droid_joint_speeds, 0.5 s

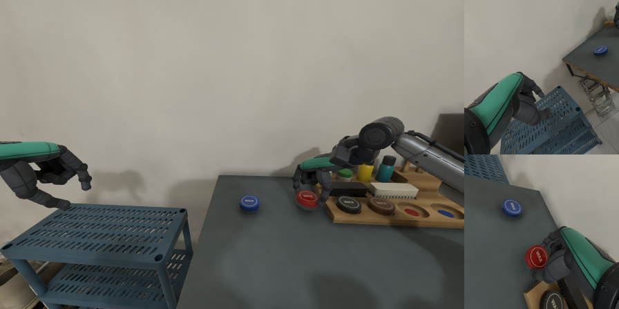R joints 86 46 -55 95 77 -76 3, 603 -148 52, 0 0 -100, 76 65 0, 32, tips 15 14 124, 16 79 126, 7 45 62, -10 41 56, -22 41 51. L joints 90 112 -49 132 104 -55 19, 433 328 159, 23 -15 -96, -95 16 -25, 14, tips 15 -26 124, 15 -68 125, 6 -43 74, -10 -40 66, -21 -39 60. Torso joints 159. Base. Head 6 10. Camera 204 10 343, 91 10 -40, 10 -99 -2

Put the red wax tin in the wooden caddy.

[0.05, 0.22, 0.09, -0.07, 0.23, -0.07, -0.25, 0.82, 0.000, 0.000, 0.000, 0.000, 0.000, 0.000, 0.000, 0.000, 0.000, 0.000, 0.000, 0.000, 0.000, 0.000, 0.000, 0.00, 0.00, 0.01, 0.00, 0.00, -0.01, 0.00, 0.85, 0.000, 0.000, 0.000, 0.000, 0.000, 0.000, 0.000, 0.000, 0.000, 0.000, 0.000, 0.000, 0.000, 0.000, 0.000, -0.002, 0.000, 0.000, 0.000, 0.00, 0.00]
